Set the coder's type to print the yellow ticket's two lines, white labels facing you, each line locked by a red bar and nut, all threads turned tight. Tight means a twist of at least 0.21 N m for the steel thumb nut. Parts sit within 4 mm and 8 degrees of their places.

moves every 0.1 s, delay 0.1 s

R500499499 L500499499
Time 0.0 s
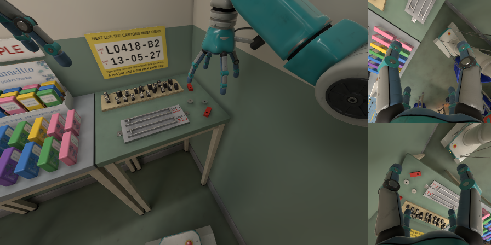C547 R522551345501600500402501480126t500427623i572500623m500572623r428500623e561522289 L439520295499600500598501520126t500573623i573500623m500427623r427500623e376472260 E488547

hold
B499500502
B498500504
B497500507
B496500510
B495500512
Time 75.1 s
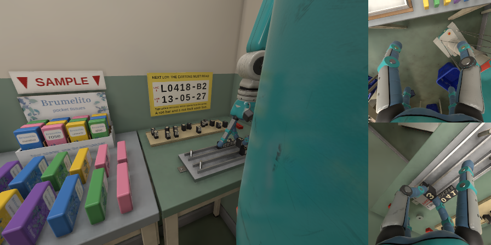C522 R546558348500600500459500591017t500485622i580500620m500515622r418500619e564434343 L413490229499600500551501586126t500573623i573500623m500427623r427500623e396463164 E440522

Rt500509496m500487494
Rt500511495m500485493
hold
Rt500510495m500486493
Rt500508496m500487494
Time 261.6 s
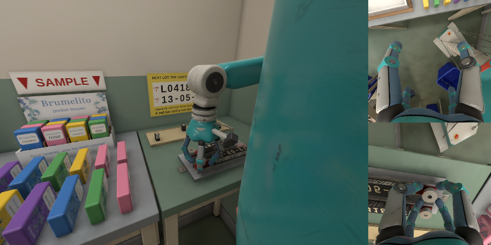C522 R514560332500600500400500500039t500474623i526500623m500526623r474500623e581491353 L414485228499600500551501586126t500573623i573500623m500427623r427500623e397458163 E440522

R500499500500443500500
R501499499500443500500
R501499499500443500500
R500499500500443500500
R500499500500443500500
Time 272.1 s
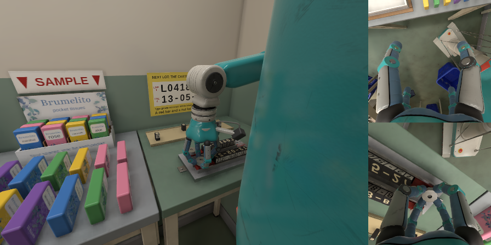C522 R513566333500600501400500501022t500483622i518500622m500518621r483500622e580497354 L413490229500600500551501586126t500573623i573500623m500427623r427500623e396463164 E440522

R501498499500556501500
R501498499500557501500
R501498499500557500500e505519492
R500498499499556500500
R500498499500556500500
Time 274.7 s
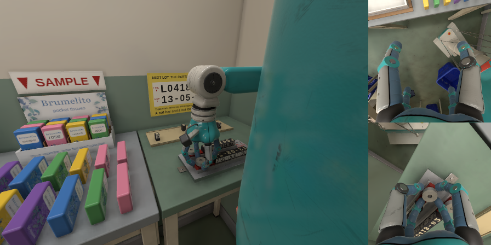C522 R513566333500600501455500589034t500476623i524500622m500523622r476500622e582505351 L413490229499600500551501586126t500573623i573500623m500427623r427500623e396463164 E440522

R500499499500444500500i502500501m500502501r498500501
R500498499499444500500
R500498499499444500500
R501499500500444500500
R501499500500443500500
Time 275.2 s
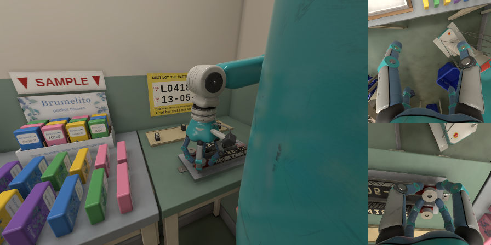C522 R513566333500600500400500505038t500474623i526500623m500525623r474500623e580496354 L413490229500600500551501586126t500573623i573500623m500427623r427500623e396463164 E440522

R500499500500443500500
R500498500500443501500
R500498499500444501500
R501499499500444500500
R501499500500443500500
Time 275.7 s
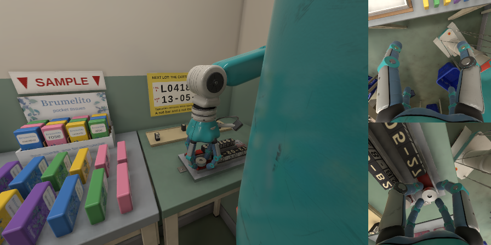C522 R513566333500600500447500415038t500474623i526500623m500526623r474500623e578490356 L413490229499600500551501586126t500573623i573500623m500427623r427500623e396463164 E440522

R500499500500443500500
R500499500501444500500
R500499500501444500500
R501499500500443500500
R501498499500443500500
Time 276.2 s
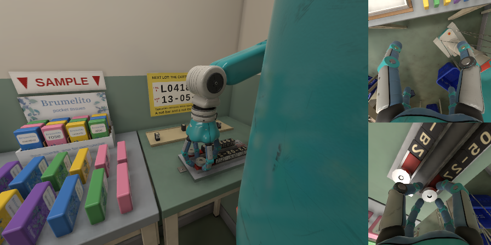C522 R513566333500600501548500413038t500474623i526500623m500526623r474500623e576486357 L413490229500600500551501586126t500573623i573500623m500427623r427500623e396463164 E440522

R501498499500444500500
R500499500500445500500
R500499500500453500500
R501499500500464500500
R501499500500480500500
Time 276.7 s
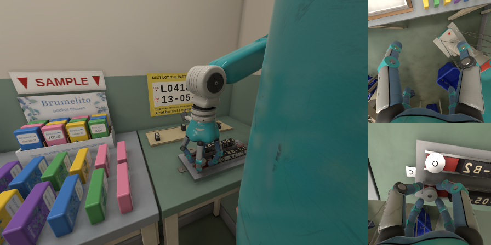C522 R513566333500600500599500490038t500474623i526500623m500526623r474500623e575484358 L413490229500600500551501586126t500573623i573500623m500427623r427500623e396463164 E440522

R501499500500493500500
hold
hold
R500499499500503500500t500503500i495500500m500496500r505500500
R500499499500508500500t500504500m500495500
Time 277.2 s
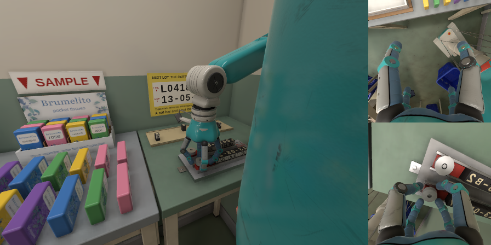C522 R513566333500600500600500501038t500474623i526500623m500525623r474500623e575484358 L413490229500600500551501586126t500573623i573500623m500427623r427500623e396463164 E440522

R500499500500518500500t500504500i494500500r506500500
R501499500500529500500t500504500i495500500m500495500r505500500
R501499500500542500500t500504500e503507498
R500498500500551500500t500506498i489500496m500490496r510500496
R500499499500555500500t500514493i477500487m500478488r522500487
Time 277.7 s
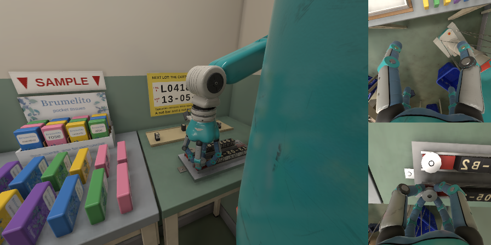C522 R513566333500600500587500450027t500480623i520500624m500520623r480500624e576486357 L413490229500600500551501586126t500573623i573500623m500427623r427500623e396463164 E440522

R500499499500556500500t500514492i477500486m500478487r523500486
R501498500500556500500t500510495i482500490m500484491r517500491
R501498500500556500500i483500491m500484492
R500498499500557500500t500511495i482500490m500483491r518500491
R501498499500557500500t500511494i481500489m500482490r519500490
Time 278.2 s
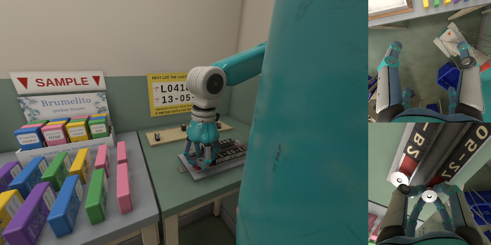C522 R514561332500600500500500400024t500481622i518500623m500518622r482500622e578484355 L414485228500600500551501586126t500573623i573500623m500427623r427500623e397458163 E440522

R501498500500556500500
R501498500500556500500i481500490
R501497499500556500500t500512494i480500489m500481490r520500489
R501497499500556500500t500513494i479500488m500480489r521500488e503512496
R501498500500556500500t500514493i477500487m500478488r523500487
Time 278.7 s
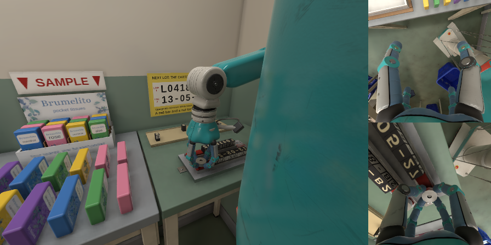C522 R514561332500600500413500451023t500481622i518500622m500518622r482500622e580489353 L414485228500600500551501586126t500573623i573500623m500427623r427500623e397458163 E440522

R501498499500557500500t500513493i479500488m500480488r521500488
R501497499500557500500t500514493i477500487m500478488r522500487
R501497499500556500500t500513493i478500487
R501498499500556500500t500515492i475500485m500476486r525500485
R501498499500556500500t500517490i473500483m500473483r527500483e505518493
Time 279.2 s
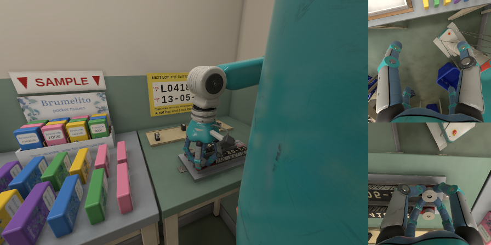C522 R513567333500600501414500551023t500482622i518500622m500518622r482500622e582501352 L413490229500600500551501586126t500573623i573500623m500427623r427500623e396463164 E440522

R501497499499556500500t500518490i471500482m500472482r528500482
R501497499500557500500
R501498499500557500500i471500481
R501497499500556500500
R501497499500556500500
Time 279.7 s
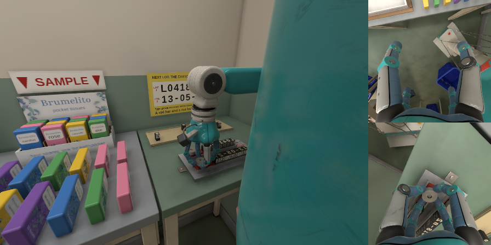C522 R513567333500600500503500600023t500482622i518500622m500518622r482500622e584512347 L413490229500600500551501586126t500573623i573500623m500427623r427500623e396463164 E440522

R501497499500555500500
R501497499500547500500i472500482m500473483r527500483
R501497499500536500500t500515492i475500485m500477486r524500486
R501497499500520500500t500516491i473500483m500475484r526500484
Rt500517490i472500482m500473483r527500483
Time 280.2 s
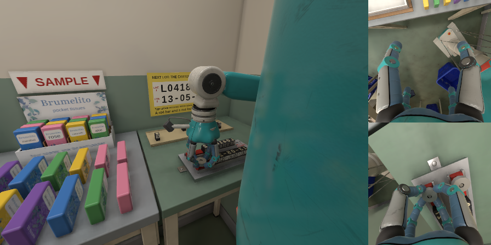C522 R513567333500600500576500565023t500482622i518500622m500518622r482500622e584521342 L413490229500600500551501586126t500573623i573500623m500427623r427500623e396463164 E440522

Rt500518490
hold
Rt500514493i478500488m500479488r521500488
Rt500505498i492500497m500492497r508500497
R501497499500495500500t500499500i501500500m500501500r499500500
R501498499500484500500t500498500i502500500m500502500r498500500
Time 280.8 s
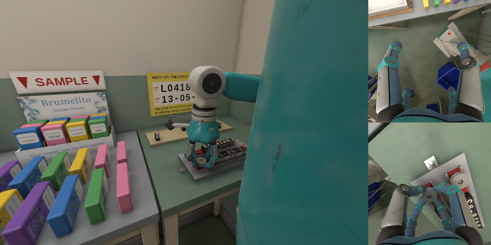C522 R513566333500600500576500565025t500480622i520500623m500519623r481500623e584520342 L413490229500600500551501586126t500573623i573500623m500427623r427500623e396463164 E440522

R500498500500471500500t500497500i502500500m500503500r497500500
R500498500500458500500t500497500i503500500m500503500r496500500
R500499500500448500500m500504500r496500500
R500499500500444501500i504500500r496500500
R500499500500444501500t500498500m500503500r497500500
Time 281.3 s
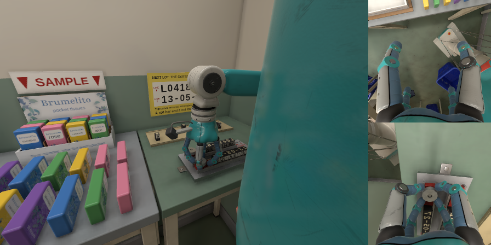C522 R513566333500600500506500600033t500477622i524500623m500523623r477500623e584511348 L413490229500600500551501586126t500573623i573500623m500427623r427500623e396463164 E440522

R500499499500444500500t500498501
R501499499500444500500t500498501m500502501r498500501
R500498500500443500500i501500500
R501498500500443500500t500499500
R500499500500444500500
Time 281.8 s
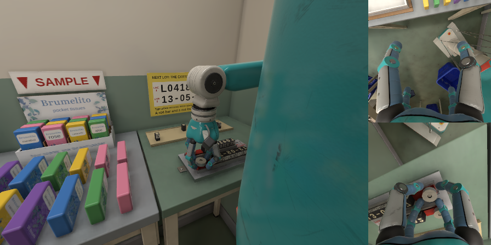C522 R513566333500600500416500554038t500474623i526500623m500526623r474500623e581500353 L413490229500600500551501586126t500573623i573500623m500427623r427500623e396463164 E440522

R500499499500444500500
R500499500500443500500
R501499500500443500500
R501499499500444500500
R501498499500444500500
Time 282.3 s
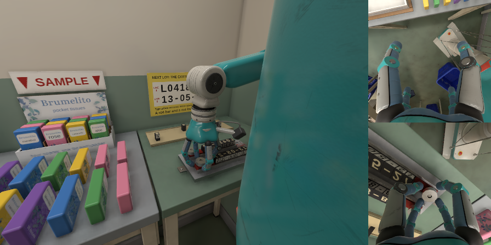C522 R513566333500600500411500453039t500474623i526500623m500526623r474500624e579493355 L413490229499600500551501586126t500573623i573500623m500427623r427500623e396463164 E440522

R500498500500443500500
R500499500500443500500
R500499500500444500500
R501499500500443500500
R501499499500443500500
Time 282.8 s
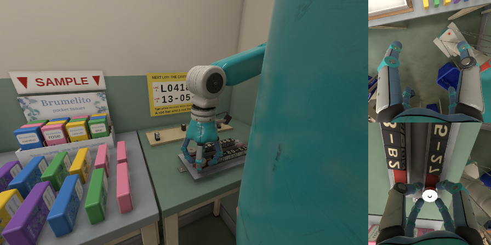C522 R513566333500600500498500400039t500474623i526500623m500526623r474500624e577488356 L413490229500600500551501586126t500573623i573500623m500427623r427500623e396463164 E440522

R500498499500444500500
R500498500500444500500
R501499500500443500500
R501499500500443500500
R500499499500445500500
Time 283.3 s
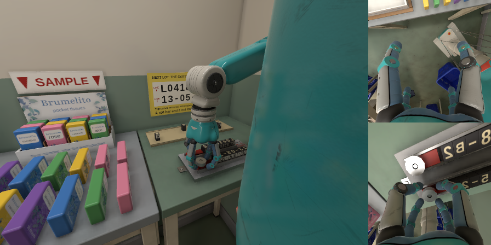C522 R513566333501600500586500449039t500474623i526500623m500526623r474500624e575485357 L413490229500600500551501586126t500573623i573500623m500427623r427500623e396463164 E440522

R500499499500453501500
R501499500500464501500
R501498500500480500500
R500499500500493500500
R500499500
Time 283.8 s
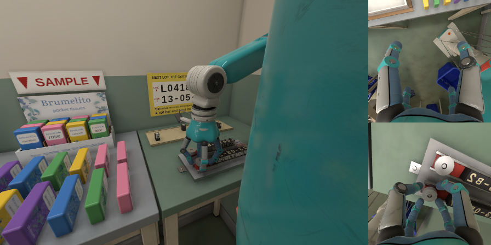C522 R513566333500600500600500501039t500474623i526500623m500526623r474500624e575484358 L413490229500600500551501586126t500573623i573500623m500427623r427500623e396463164 E440522

hold
Rt500504500i495500500m500495500r505500500
R501499499500503500500t500505500m500494500r506500500
R501499499500507500500i495500500m500494500r506500500
R500499500500518500500t500505500i495500500m500495500r505500500
R500499500500529500500t500507498i489500496m500489496r511500496
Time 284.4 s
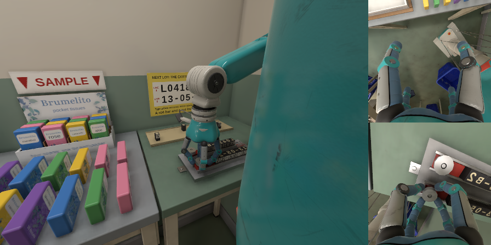C522 R513566333500600500600500494029t500479623i521500623m500521624r479500624e575484358 L413490229500600500551501586126t500573623i573500623m500427623r427500623e396463164 E440522

R500499500500542500500t500515492i478500488m500477487r522500487
R500499500500551500500t500513493i480500489m500479488r520500488e503509498
R500498500500555500500t500510495i483500492m500482491r517500491
R501498500500556500500t500512494i481500490m500480489r519500490
R501498500500557500500t500513493i479500488m500478487r521500488
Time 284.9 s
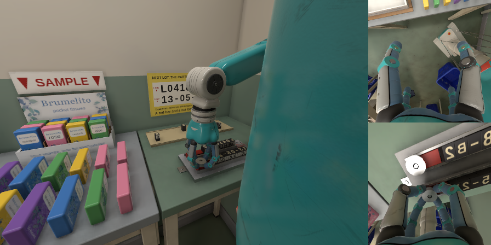C522 R514561332500600500559500420023t500482622i519500622m500518623r482500622e577482355 L414485228499600500551501586126t500573623i573500623m500427623r427500623e397458163 E440522

R501498500500557500500t500514493r522500488
R501498499500556500500
R501498499500556500500i479500488
R501498500500556500500
R501498500500557500500
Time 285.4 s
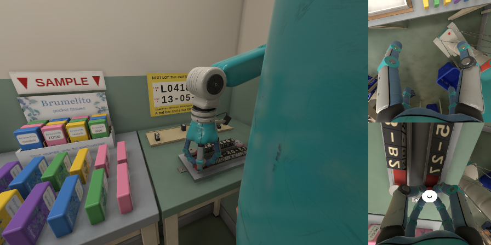C522 R514562332500600500459500409023t500482622i518500622m500518623r482500622e579486354 L414485228500600500551501586126t500573623i573500623m500427623r427500623e397458163 E440522

R501498499500557500500
R501498499500556500500
R501498500500556500500
R501498499500556500500e505515495
R501498499500556500500
